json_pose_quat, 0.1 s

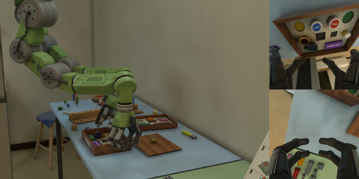R 344 -469 90, 0 -1 -100, 92 39 0, 23, tips 18 -19 130, 18 20 130, -18 19 130, -18 -19 130. L 346 -156 85, -48 -3 -88, -16 -98 12, 126, tips 18 99 132, 18 -100 132, -18 -33 147, -18 33 147. Base. Camera -69 -1535 572, 38 90 -21, 92 -39 1
{"right": {"position": [0.344, -0.469, 0.090], "rotation": [0.003, 0.554, 0.832, -0.002], "gripper": 0.023, "thumb": [0.018, -0.019, 0.130], "index": [0.018, 0.020, 0.130], "middle": [-0.018, 0.019, 0.130], "ring": [-0.018, -0.019, 0.130]}, "left": {"position": [0.346, -0.156, 0.085], "rotation": [0.041, 0.964, -0.093, -0.245], "gripper": 0.126, "thumb": [0.018, 0.099, 0.132], "index": [0.018, -0.100, 0.132], "middle": [-0.018, -0.033, 0.147], "ring": [-0.018, 0.033, 0.147]}, "base": [0.000, 0.000, 0.000]}

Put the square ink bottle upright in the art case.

{"right": {"rotation": [0.004, 0.554, 0.832, -0.002], "ring": [-0.018, -0.019, 0.131]}, "left": {"position": [0.346, -0.156, 0.083], "rotation": [0.045, 0.964, -0.089, -0.246], "thumb": [0.018, 0.098, 0.132], "index": [0.018, -0.102, 0.129]}}
